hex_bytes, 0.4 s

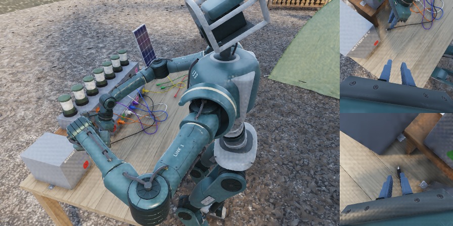R -370 749 781, -29 93 -25, -63 1 78, 22. L -285 590 569, -6 88 47, 99 1 12, 25. Base. Camera 813, -3 61 79, 100 5 0

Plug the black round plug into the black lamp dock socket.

7FE8118267F880181ACD9800800800800800800C57800800800
